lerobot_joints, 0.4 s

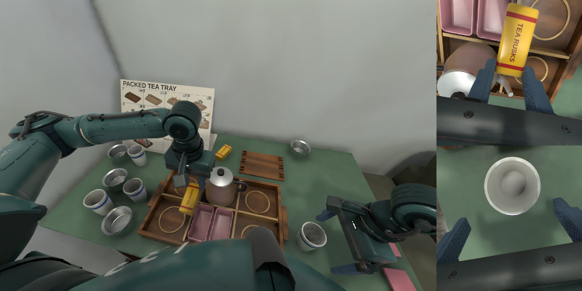R joints 94 73 -117 135 -99 63 -32, 297 -225 73, -2 22 -98, 100 7 0, 109. L joints 73 45 -75 128 83 -100 80, 336 144 144, -2 0 -100, 3 100 0, 36. Torso joints 374. Base. Camera 110 19 526, 71 17 -69, 24 -97 0
{"right_j1.pos": 94.0, "right_j2.pos": 72.7, "right_j3.pos": -116.6, "right_j4.pos": 135.1, "right_j5.pos": -98.6, "right_j6.pos": 62.6, "right_j7.pos": -32.3, "right_grip.pos": 99, "left_j1.pos": 73.0, "left_j2.pos": 44.6, "left_j3.pos": -75.2, "left_j4.pos": 128.3, "left_j5.pos": 83.1, "left_j6.pos": -99.9, "left_j7.pos": 79.9, "left_grip.pos": 32, "t1.pos": 373.8, "forward.pos": 0.0, "left.pos": 0.0, "turn_left.pos": 0.0}

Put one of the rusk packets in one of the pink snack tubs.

{"right_j1.pos": 95.0, "right_j2.pos": 94.0, "right_j3.pos": -116.7, "right_j4.pos": 135.3, "right_j5.pos": -101.7, "right_j6.pos": 71.8, "right_j7.pos": -53.7, "right_grip.pos": 99, "left_j1.pos": 73.2, "left_j2.pos": 38.0, "left_j3.pos": -76.2, "left_j4.pos": 132.7, "left_j5.pos": 81.1, "left_j6.pos": -101.3, "left_j7.pos": 92.4, "left_grip.pos": 30, "t1.pos": 368.3, "forward.pos": 0.1, "left.pos": 0.0, "turn_left.pos": 0.0}
